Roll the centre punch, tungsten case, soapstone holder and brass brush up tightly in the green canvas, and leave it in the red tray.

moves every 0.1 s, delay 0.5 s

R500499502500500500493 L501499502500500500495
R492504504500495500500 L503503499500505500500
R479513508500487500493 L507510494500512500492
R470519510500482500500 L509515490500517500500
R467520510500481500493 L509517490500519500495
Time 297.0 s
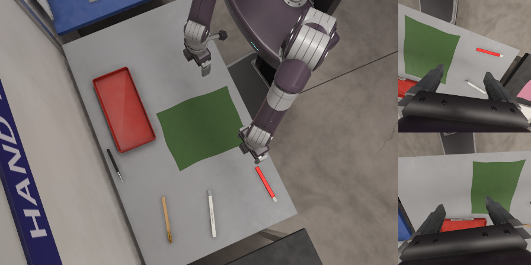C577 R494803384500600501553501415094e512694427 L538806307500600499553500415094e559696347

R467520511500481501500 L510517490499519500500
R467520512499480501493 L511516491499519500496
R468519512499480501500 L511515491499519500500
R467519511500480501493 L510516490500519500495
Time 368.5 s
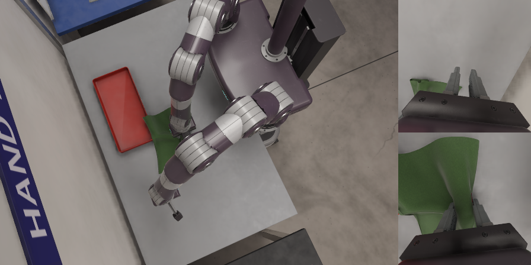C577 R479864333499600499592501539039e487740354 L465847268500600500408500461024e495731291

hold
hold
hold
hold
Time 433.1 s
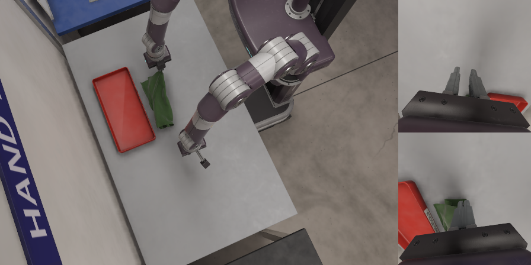C577 R455851399500600500592500539002e480731418 L488846311499600500408499461025e517729332

R514512508
R515517508
R514518506
R512518505
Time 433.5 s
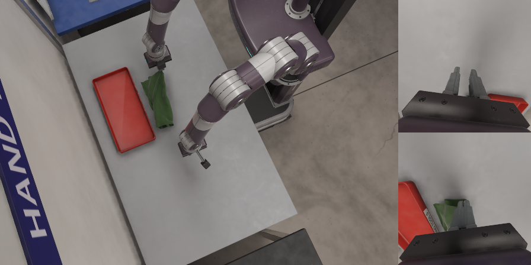C577 R455851399500600500592500539002e480731418 L488846311500600500408500461025e517729332

R511516504500500500520
R507510503
hold
hold
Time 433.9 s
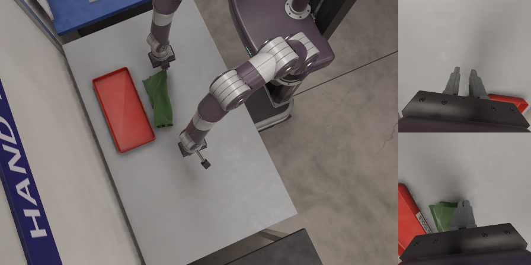C577 R459855401500600500592500539002e480733418 L488846311500600500408500461025e517729332

R500496501
R497485500
R492475499
R481477492500500500503
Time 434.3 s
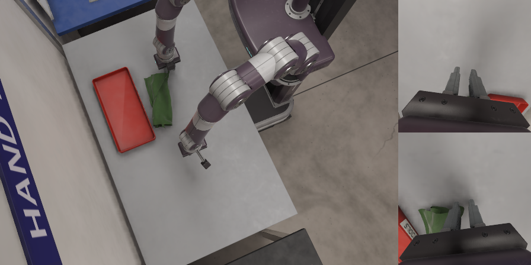C577 R463862403500600500592500539022e480738416 L488846311500600500408500461025e517729332

R473487484
R468494479
R467497478
R467498478
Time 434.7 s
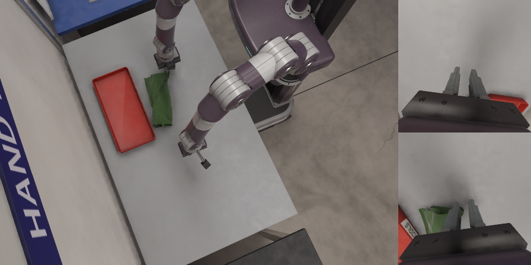C577 R463861403500600500592500539022e480736417 L488846311500600500408500461025e517729332

R470498480
R481498488
R493498496
hold
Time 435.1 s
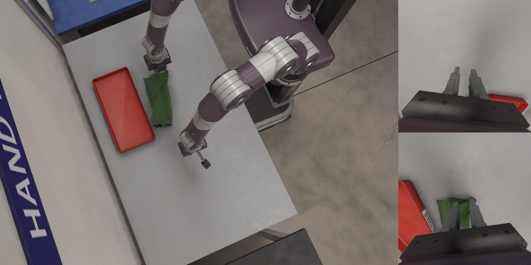C577 R454854398500600500592500539025e479735417 L488846311500600500408500461025e517729332

hold
R496510502499506500500
R491521503499511500500
R493523504500509500500
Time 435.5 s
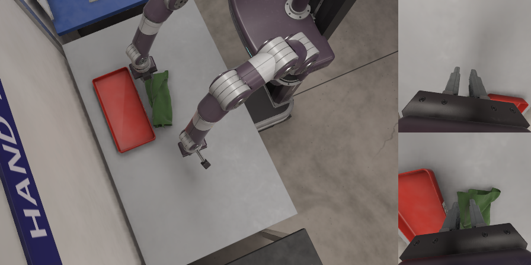C577 R441853389501600501592499539025e476742415 L488846311500600500408500461025e517729332

R497516502
R500511501
R501508501
hold
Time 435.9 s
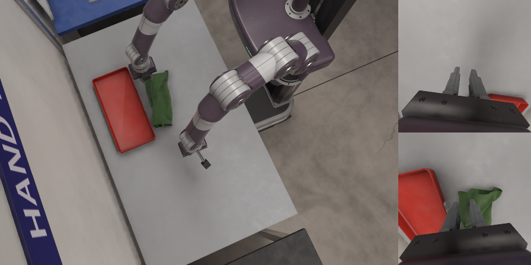C577 R440854389500600500593500537025e475743415 L488846311500600500408500461025e517729332

R501501501
hold
hold
R501501501
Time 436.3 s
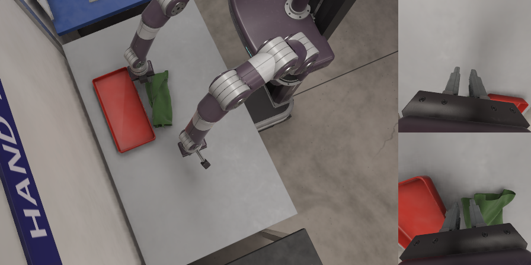C577 R438862389501600500596499529025e473751415 L488846311500600500408500461025e517729332

R501502501
R501503501
R500502501
R500502501
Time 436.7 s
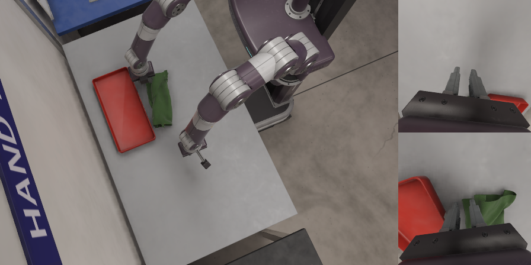C577 R438864389500600500596500529025e473752415 L488846311500600500408500461025e517729332

R501501501
hold
hold
R501501501500500500475
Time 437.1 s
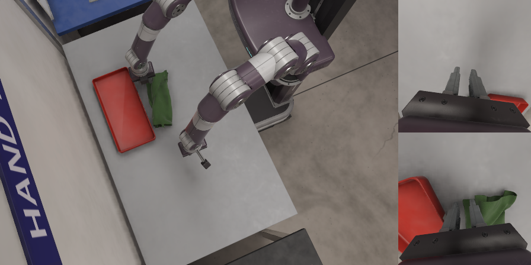C577 R438865389500600500596500529025e473753415 L488846311500600500408500461025e517729332

hold
hold
hold
hold
hold
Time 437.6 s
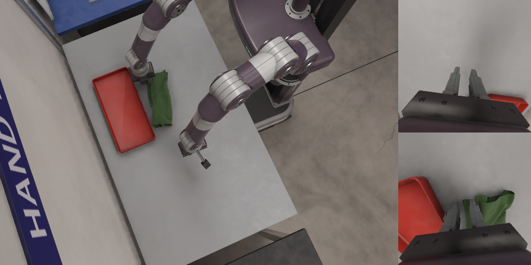C577 R438865389500600500596500529025e473753415 L488846311500600500408500461025e517729332

R501495501
R503488502
R505480501
R508476501
R510474502
R512475503
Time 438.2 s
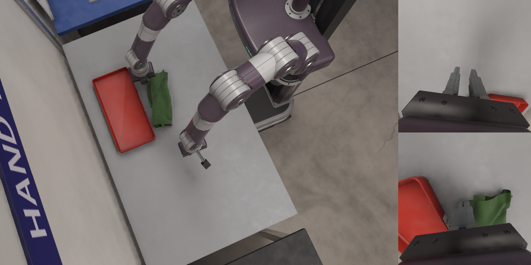C577 R438865389500600500596500529002e473753415 L488846311500600500408500461025e517729332

R516478505
R519481508
R521483510
R522485510
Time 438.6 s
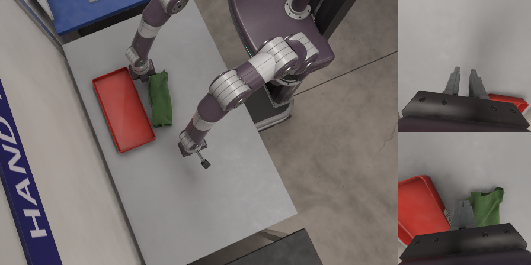C577 R439858389500600500596500529002e474746415 L488846311500600500408500461025e517729332

R523486510
R521486509
R514491506
hold
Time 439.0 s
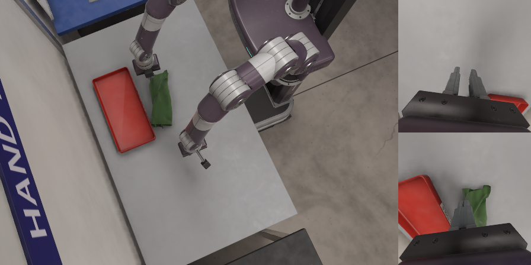C577 R445849391500600500596500529002e478735416 L488846311500600500408500461025e517729332

hold
hold
hold
hold
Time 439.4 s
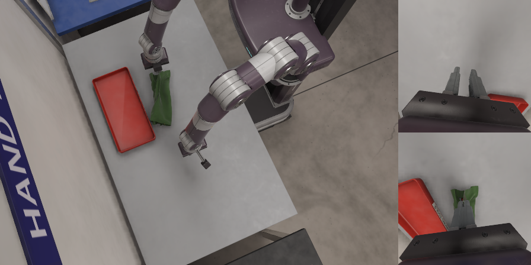C577 R453844394500600500596500529002e483726418 L488846311500600500408500461025e517729332

hold
R507493505
R513488509
R517485512
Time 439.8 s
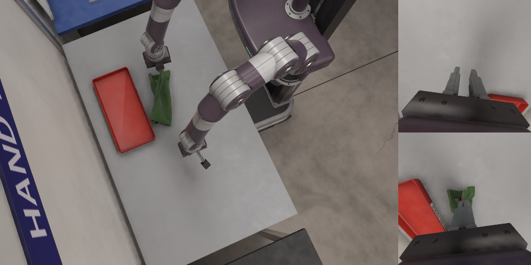C577 R455843395500600500596500529002e483726418 L488846311500600500408500461025e517729332

R517486512
R516488512
R517491512
R517494512
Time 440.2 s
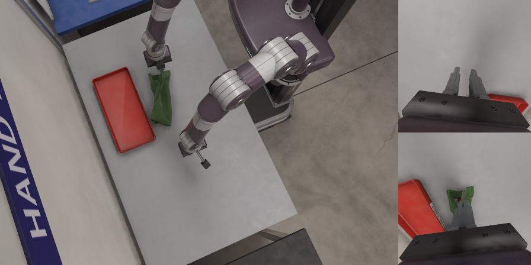C577 R457841396500600500596500529002e484724418 L488846311500600500408500461025e517729332

R516497511
R516499511
R515500511
R510500508
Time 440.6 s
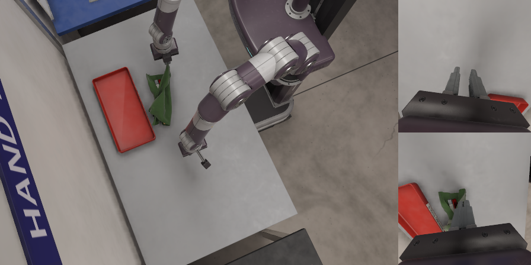C577 R464836401500600500596500529002e488717421 L488846311500600500408500461025e517729332

hold
hold
R500499500
hold
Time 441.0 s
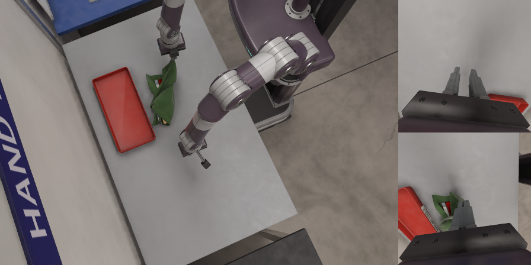C577 R470835405500600500596500529002e491714423 L488846311500600500408500461025e517729332

hold
R501499501
L496498506500504500500
L487498516500511500500
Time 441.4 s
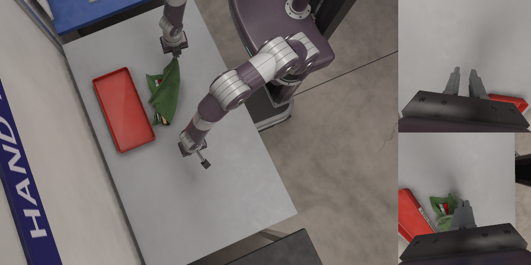C577 R472835407500600500596500529002e492713424 L488846311500600500408500461025e517729332

L480498523500517500503
L478497526500519500500
L478496526500519500500
L478497526500518500500
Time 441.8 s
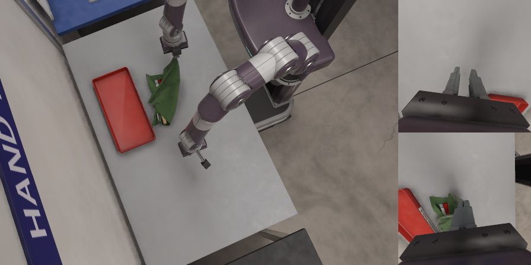C577 R472835406500600500596500529002e492713424 L488846311500600500408500461025e517729332

L479498525500518500500
L479497525501519501500
L478497525501519501503
L478497525500519501500
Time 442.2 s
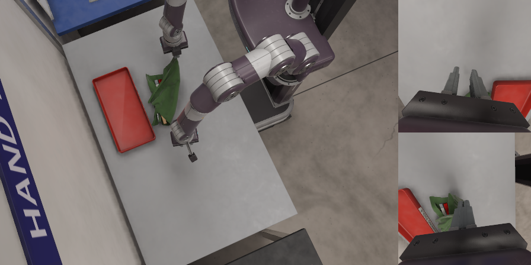C577 R472835406500600500596500529002e492713424 L481846319500600500402500481028e513729338

L478498526500518500504
L479498526500518500500
L479500525501518501500
L480502524501519501500
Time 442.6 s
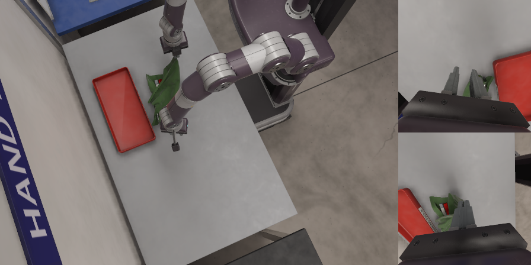C577 R472835407500600500596500529002e492713424 L471845331500600500401500511028e508730345

L481504523500519500500
L481505523500518500500
L482507523501518501500
L482508523501518501500
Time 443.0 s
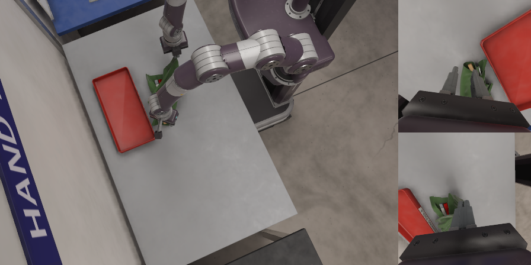C577 R472835407500600500596500529002e492713424 L461844341500600499407501537032e503733353

L482509523500519501500
L482508523500519501500
L482509523500518501500
L482509522500518501500
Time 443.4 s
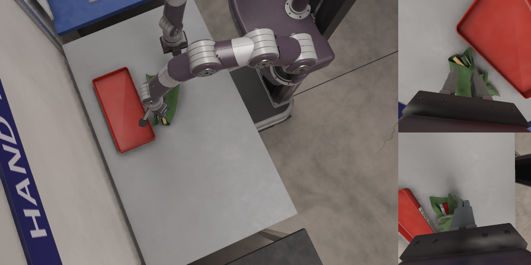C577 R472835407500600500596500529002e492713424 L453846351501600500420501560032e499738359

L486507517501514500500
L493503509501507500500
L499500503500502501500
hold
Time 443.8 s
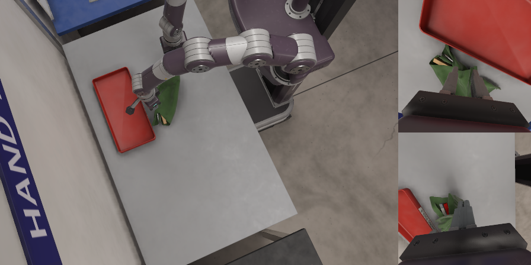C577 R472835407500600500596500529002e492713424 L445850360500600500440500580032e496745365

hold
hold
L502508500500500500497
L503518500
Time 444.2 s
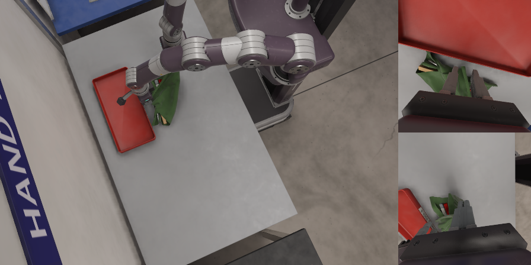C577 R472835407500600500596500529002e492713424 L439853366501600500453500588032e494752369

L503521501
L502517501
L501511500
L502508500
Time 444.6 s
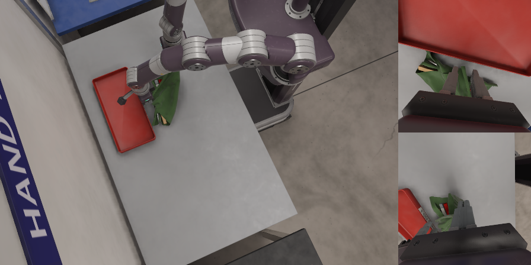C577 R472835407500600500596500529002e492713424 L440853366500600500453500588031e494752369

L501505500
L501503500
L501501500
hold
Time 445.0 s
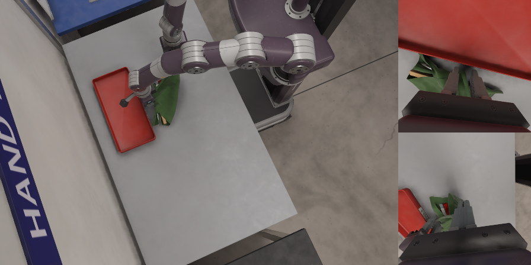C577 R472835407500600500596500529002e492713424 L440860366500600500453500588029e493758369

hold
hold
L501499500500500500472
hold
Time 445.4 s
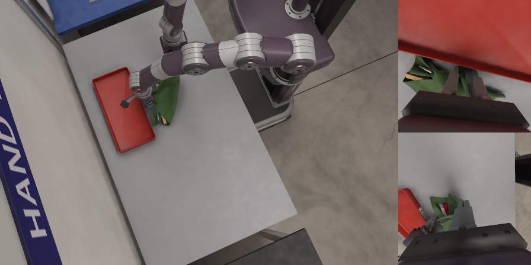C577 R472835407500600500596500529002e492713424 L440863366500600500453500588029e493761369

hold
hold
hold
hold
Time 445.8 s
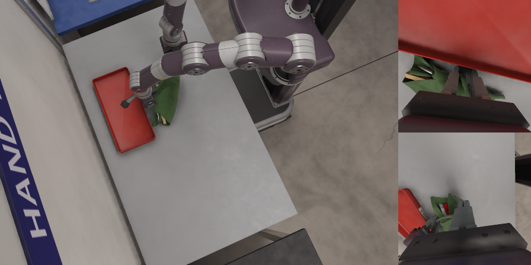C577 R472835407500600500596500529002e492713424 L440864366500600500453500588024e493761369

L502491500500499500500
L504482499500497500500
L508475498500495500500
L512473496500494500500
L517472493500491500500
L522474489500488499500
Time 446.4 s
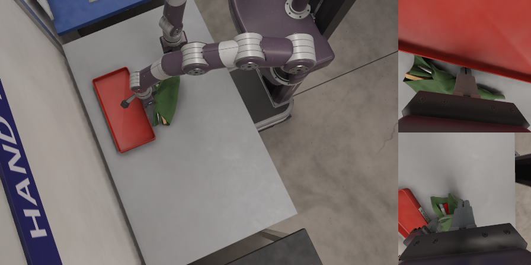C577 R472835407500600500596500529002e492713424 L440864366500600500453500588002e493761369

L526477486500486499500
L529479484500485499500
L531481483500485499500
L531482484500485499500
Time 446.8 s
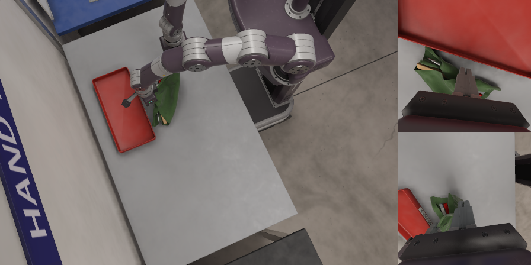C577 R472835407500600500596500529002e492713424 L443855365499600500448500585002e494751369

L532483486500484499500
L534485487500483499500
L537489489500483499500
L538492491500483499500
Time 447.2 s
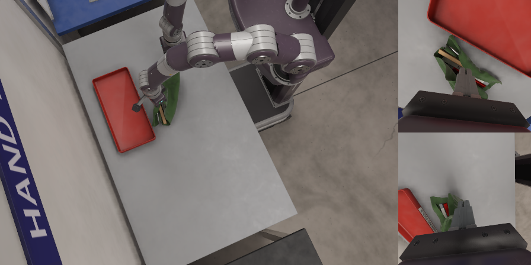C577 R472835407500600500596500529002e492713424 L451846361499600500435500576002e499736365

L538493492500483499500
L535494493500484499500
L523496495500489499500
hold
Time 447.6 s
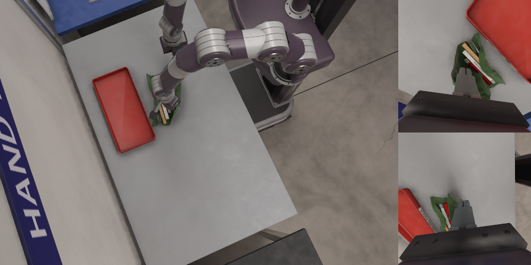C577 R472835407500600500596500529002e492713424 L466839354499600500418499557002e506725361

hold
hold
hold
hold
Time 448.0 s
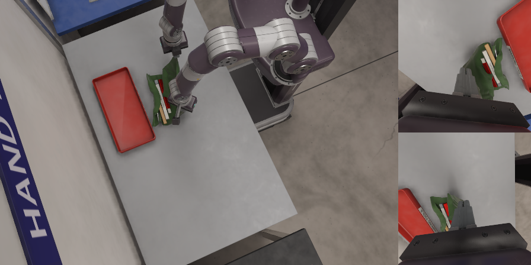C577 R472835407500600500596500529002e492713424 L481836350499600500407499536002e513718358

hold
hold
hold
hold
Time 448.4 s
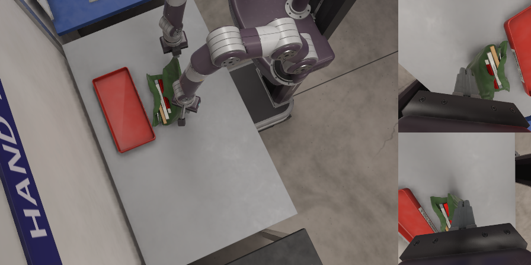C577 R472835407500600500596500529002e492713424 L483836350500600500406500533002e514717358

R513504504 L517503505499497500500
R525510507 L533507510499495500500
R531512509 L542509512500494500500
R531513509 L542509512500494500500
R530515509 L539511512500494500500
R528517509500499500500 L535514512500494500500
R526519509500498500500 L532518511500494499500e493512502
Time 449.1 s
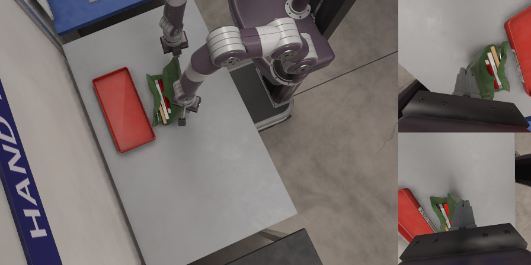C577 R473836407500600500596500529002e492713423 L485836350500600500405500531002e514717358

R524521510500497500500e501510494 L529519511500495499500e486516500
R524522510500497500500e502521488 L528520511500496500500e486520501
R523522509e501522485 L527521511500496500500
R520519509500498500500 L524518510500497500500
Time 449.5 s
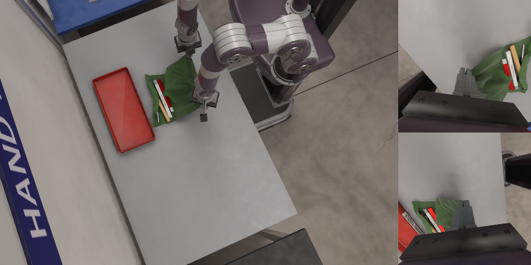C577 R486842411500600500596500529002e495716420 L501841355500600500403500523002e517716360

R517516508499497500500 L520515509500498500500
R514513507499497500500 L517513509
R513512506500497500500 L516512508
R512511506500497500500 L515511508
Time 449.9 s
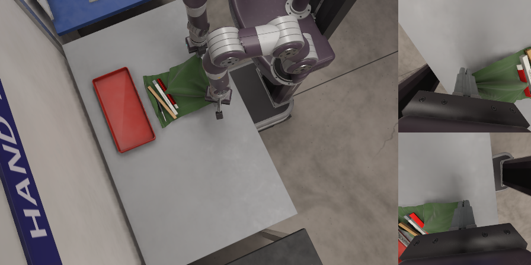C577 R496850414500600500595500532002e497723416 L513849360500600500401500516002e513722360

R512510506 L514510507
R508506505500499500500 L509506505
R504502502500499500500
L501500501
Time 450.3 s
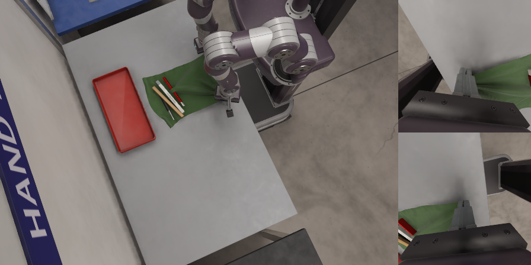C577 R503858418500600500593500536002e498731411 L522856364500600500401500512002e510731362

hold
hold
hold
R500503501 L498502499
